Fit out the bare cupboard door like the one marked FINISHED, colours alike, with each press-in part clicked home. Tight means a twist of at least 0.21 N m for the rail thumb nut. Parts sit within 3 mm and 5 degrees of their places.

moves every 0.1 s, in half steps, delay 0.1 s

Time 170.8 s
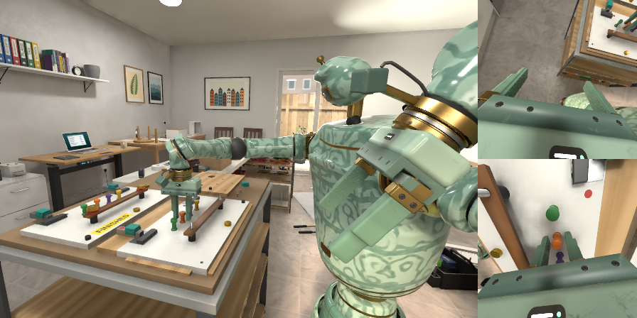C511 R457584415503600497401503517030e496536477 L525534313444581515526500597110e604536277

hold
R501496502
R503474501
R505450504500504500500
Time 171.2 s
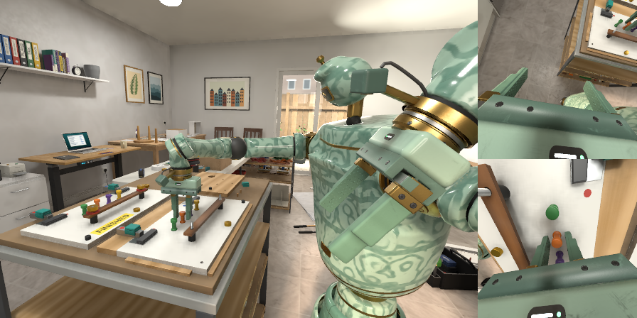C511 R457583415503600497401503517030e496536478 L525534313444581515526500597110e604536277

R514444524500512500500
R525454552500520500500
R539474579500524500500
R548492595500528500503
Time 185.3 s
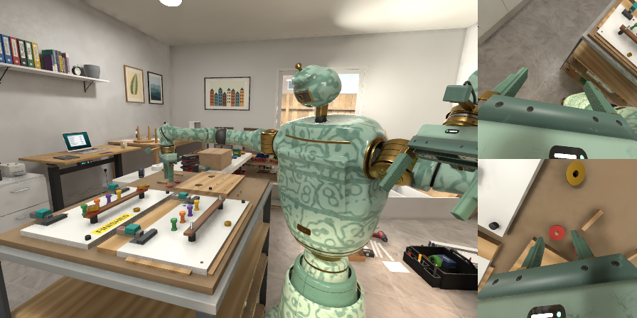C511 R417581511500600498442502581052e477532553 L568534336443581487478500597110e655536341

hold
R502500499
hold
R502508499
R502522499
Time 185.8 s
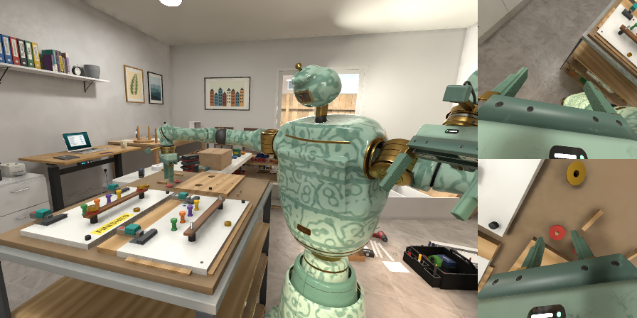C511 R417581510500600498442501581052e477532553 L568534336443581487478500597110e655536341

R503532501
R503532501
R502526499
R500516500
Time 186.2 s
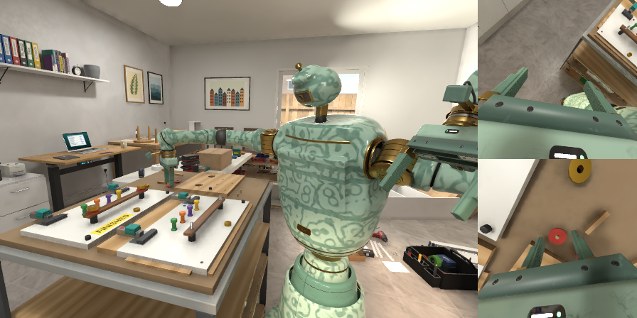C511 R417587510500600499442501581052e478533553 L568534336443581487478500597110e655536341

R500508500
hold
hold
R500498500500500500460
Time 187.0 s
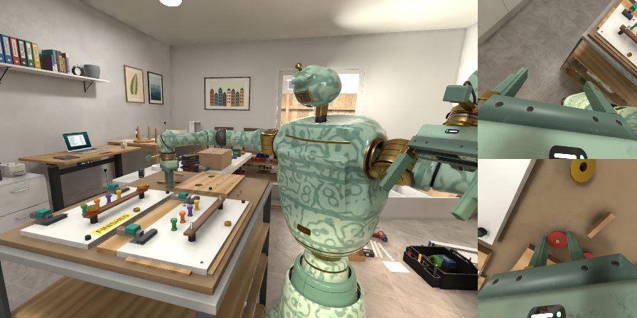C511 R417589510500600499442501581034e478533553 L568534336443581487478500597110e655536341

R501500502500500500490
hold
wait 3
R500470500
R502438496500498500500
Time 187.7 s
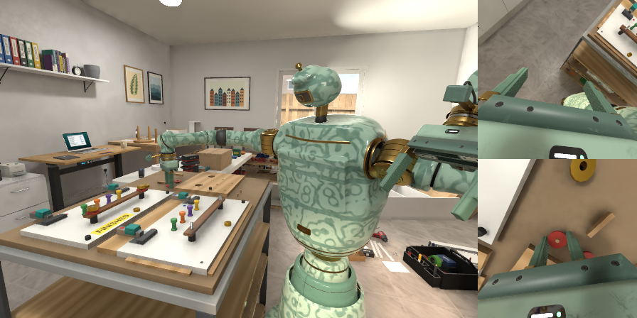C511 R417589510500600499442501581034e478533553 L568534336443581487478500597110e655536341

R510416478500490500500
R519412457500484500500
R528434428500482500500
R538462409499482498500
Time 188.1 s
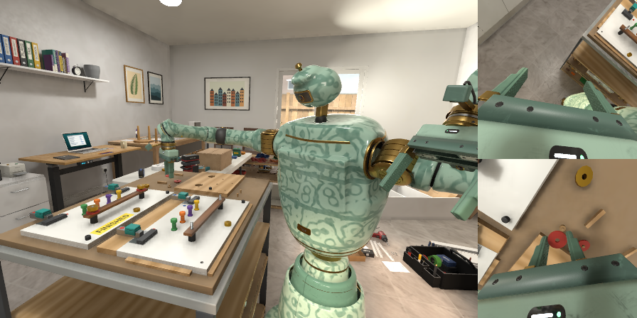C511 R419574506500600498437501578034e476531552 L568534336443581487478500597110e655536341

R542484397499482498500
R545494393499482498500e469492458
R545498393500480500500
R545498393500480500500
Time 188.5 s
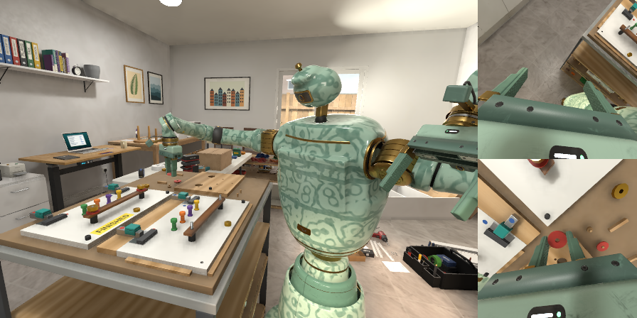C511 R428569486501600498427502569034e471530544 L568534336443581487478500597110e655536341

R545498393499482498500
R544498396499482498500
R544498396498482501500
R543498394498482501500
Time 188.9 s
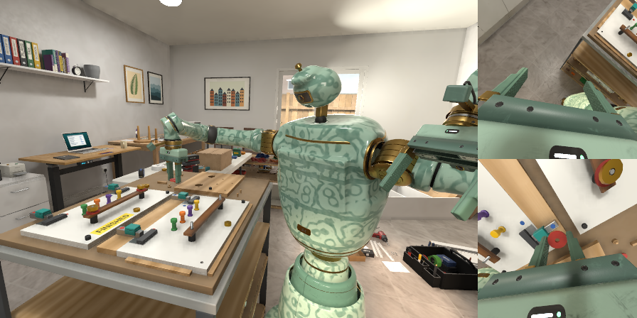C511 R438569464501600499419502558034e463529531 L568534336443581487477500597110e655536341

R543498394499482498500
R543498394499480498500
R542496397498482501500
R544496396498482501500
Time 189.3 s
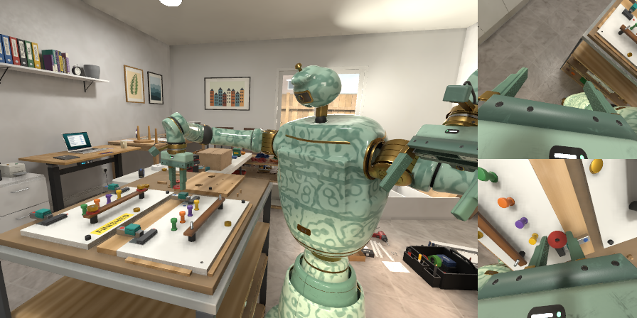C511 R448569441502600499411503546034e458527513 L568534336443581487477500597110e655536341

R546496395498482501500
R543498394498482501500
R541498395498482501500
R543498394500482500500
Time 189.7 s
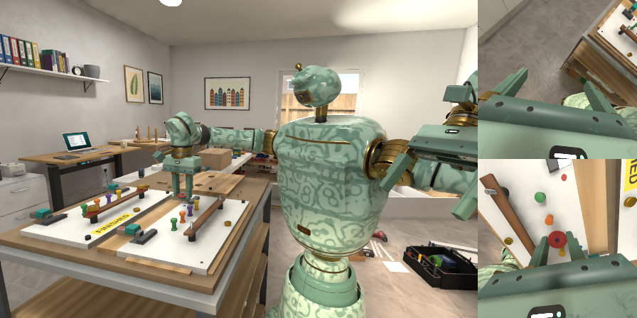C511 R458568420502600499406503535034e458525493 L568534336443581487477500597110e655536341

R544500396500480500500e526508397
R542504400498482501500
R534512418497484499500
R523516440497488499500
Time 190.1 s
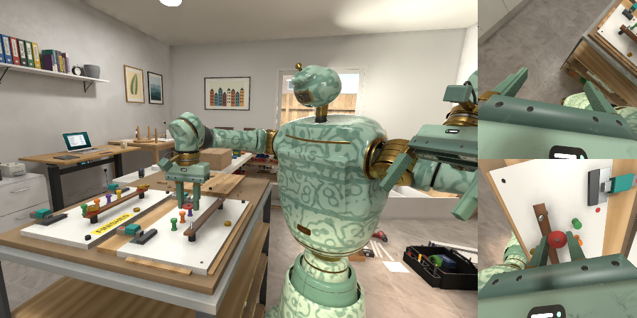C511 R467569398503600500402503522034e463526471 L568534336443581487477500597110e655536341

R513514470
hold
hold
hold
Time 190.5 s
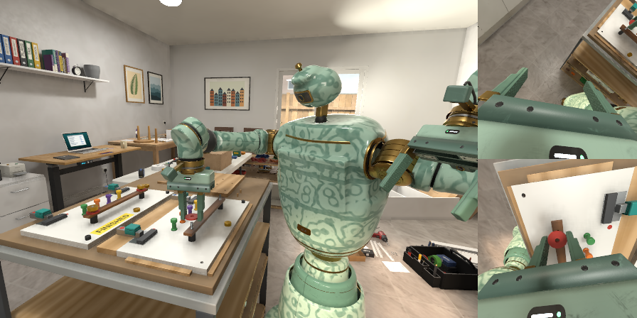C511 R471571390504600499401504516034e467528463 L568534336443581487478500597110e655536341

R498506501501500502500
R497514502
R499516503
R499512503
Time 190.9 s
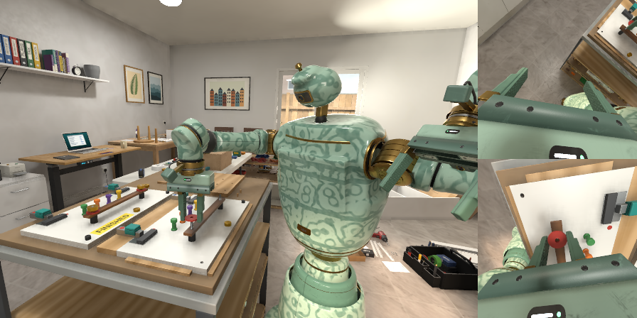C511 R471573390503600499401503517034e467529463 L568534336443581487478500597110e655536341

R501510502
R500510500
hold
R501502502
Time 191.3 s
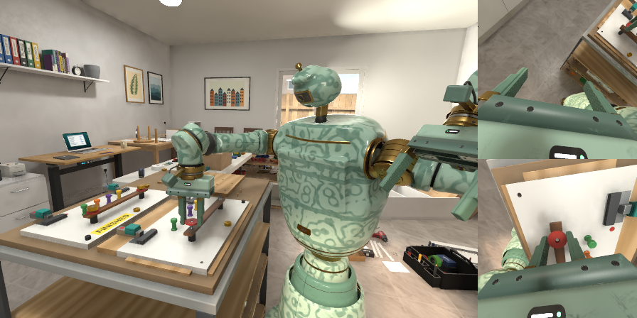C511 R470575390503600499401503516034e466530463 L568534336443581487478500597110e655536341

hold
hold
R500510500
R500518500
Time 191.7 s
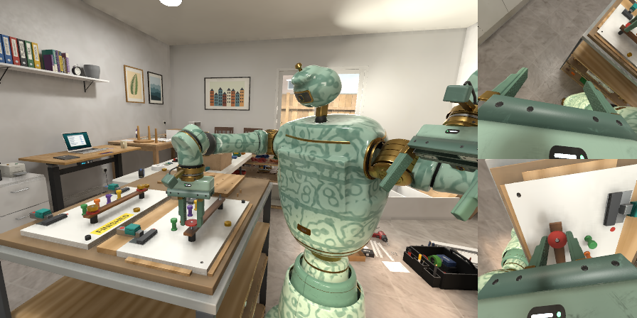C511 R471576390503600499401503517034e466531464 L568534336443581487478500597110e655536341

R500518500
R500510500
R501504502
hold
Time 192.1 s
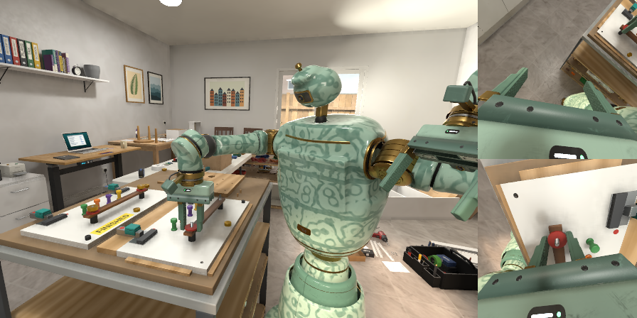C511 R470579390503600499401503517034e466533464 L568534336443581487478500597110e655536341

hold
hold
R500500500500500500512
hold
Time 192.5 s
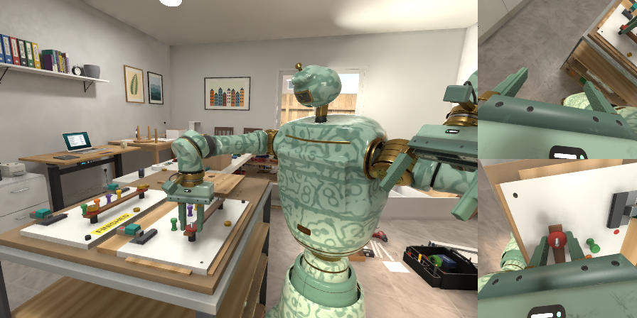C511 R470579390503600499401503517035e466533464 L568534336443581487478500597110e655536341

hold
hold
R499482503500498500500
R499456505500496500500
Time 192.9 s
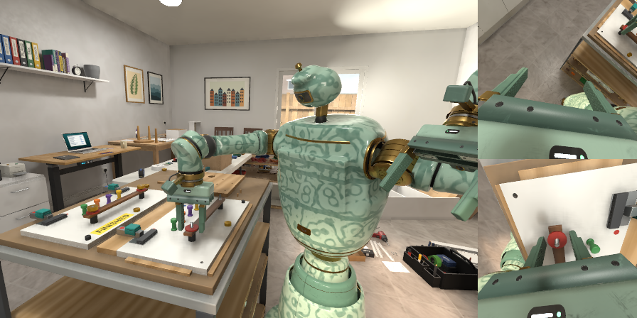C511 R470579390503600499401503517046e466533464 L568534336443581487478500597110e655536341

R488440523500492500500
R469442550500488500500
R452460576500486500500
R443480590500484500500e471504581
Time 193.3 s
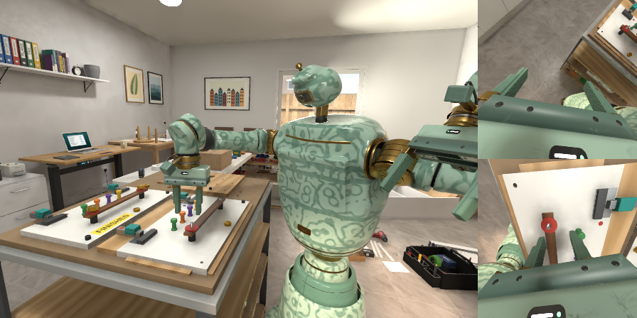C511 R466568397503600499401503510046e464527468 L568534336443581487478500597110e655536341

R441496594502484499500e474516587
R439502595502484499500e480516585
R438502598502484499500e485516587
R438502598500484500500
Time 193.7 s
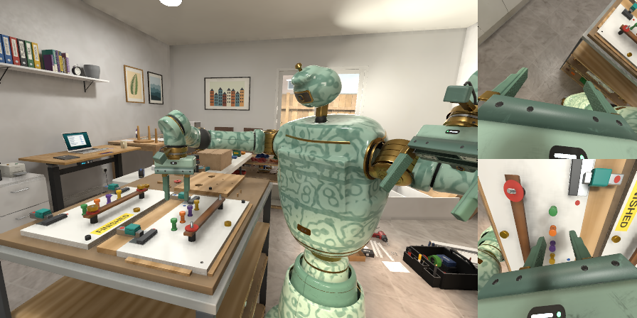C511 R453567416503600498400503498046e459529486 L568534336443581487478500597110e655536341

R440502597501484502500
R439502595501484502500
R440502597502484499500
R438502598502484499500
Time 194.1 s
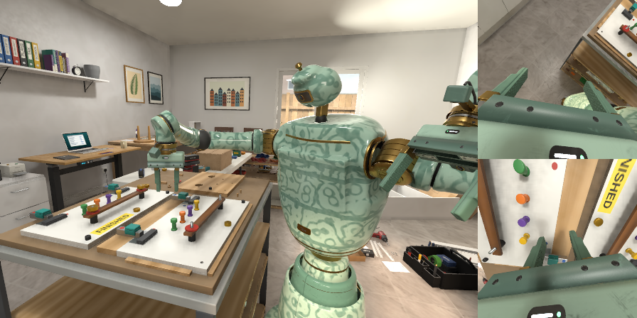C511 R439568436502600498401501486046e457532503 L568534336443581487478500597110e655536341

R437502596501484502500
R439502595501484502500e510520554
R440502597500484500500
R440502597500484500500
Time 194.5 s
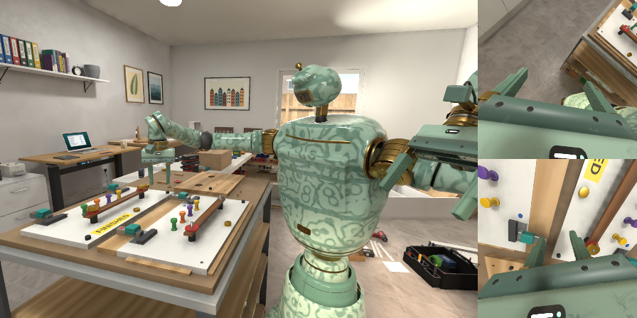C511 R426568456501600498403501475046e459535517 L568534336443581487478500597110e655536341

R438500598501484502500
R439500595501484502500
R439502595501484502500
R439502595502484499500
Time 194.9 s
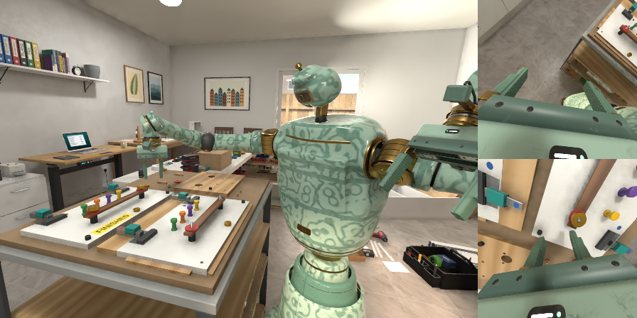C511 R412569476501600497407500463046e461537525 L568534336443581487478500597110e655536341

R439502595500484500500
R438502593501484502500
R441516589502484503500
R446534582501484502500
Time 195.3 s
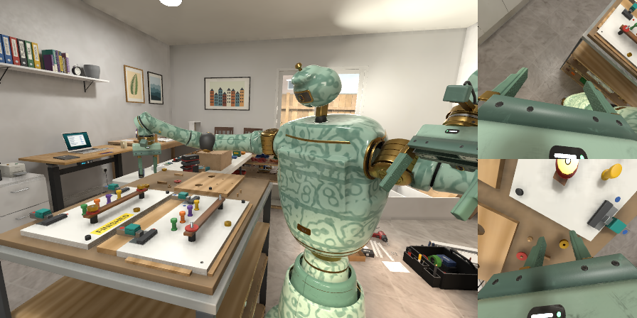C511 R399570496501600497412500453046e462537526 L568534336443581487478500597110e655536341

R459552565501486502500
R474558538501488502500
R487548517
hold
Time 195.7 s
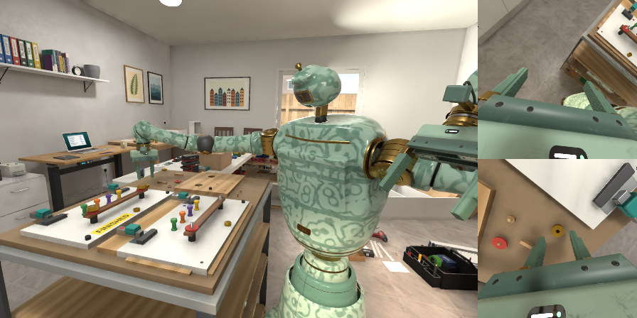C511 R391581508501600497417499445046e461540523 L568534336443581487478500597110e655536341

R500504500501500502500
hold
hold
hold
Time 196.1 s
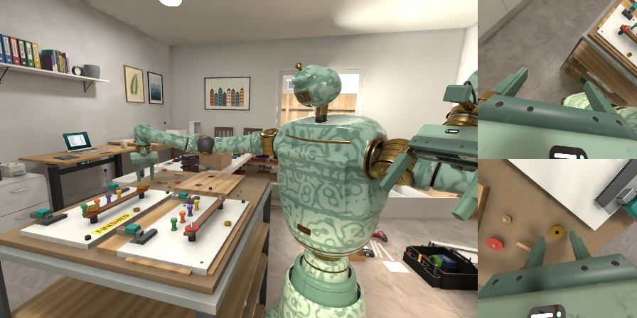C511 R391583508500600497417499444046e461541523 L568534336443581487478500597110e655536341

hold
R501500497
hold
R501498497
hold
R500498500
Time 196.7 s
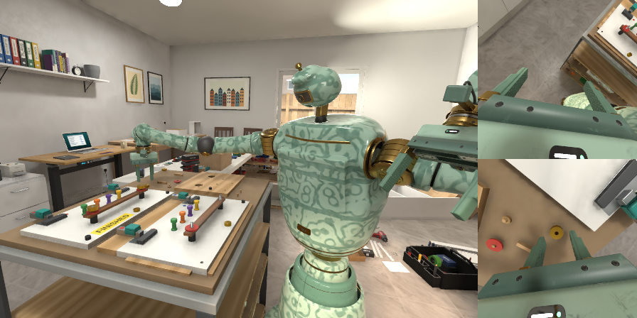C511 R391583507500600497417499444046e461541523 L568534336443581487478500597110e655536341

R500502500
R501514502
R503526501500498500500
R504532502
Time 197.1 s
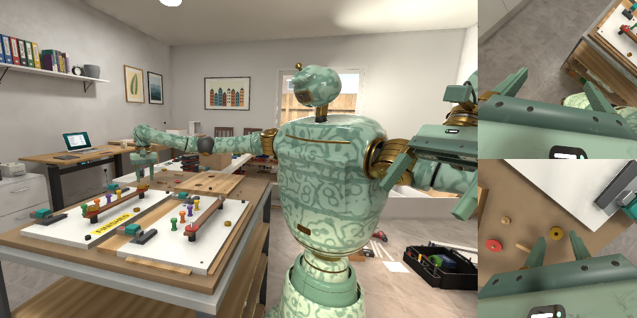C511 R391584507500600497417499444046e461541522 L568534336443581487478500597110e655536341

R501530502
R501522502
R500512500
R500504500
